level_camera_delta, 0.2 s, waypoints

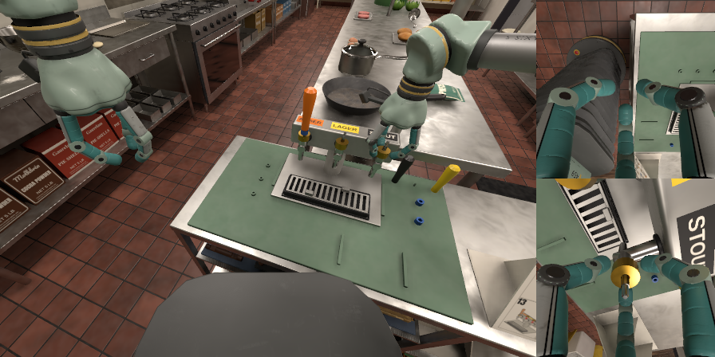R 298 367 430, 1 100 0, 94 -1 33, 38, tips 0 -27 146, 24 14 146, -23 13 146. L -229 235 271, 0 100 0, -17 0 98, 28, tips 0 22 147, 19 -11 146, -19 -11 146. Base. Head 0 48. Camera 1381, 0 75 67, 100 0 0

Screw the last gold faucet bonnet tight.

R500499499500502500496t500504500i497498500m504498500 L500500500500500500499t500500500i499500500m500500500
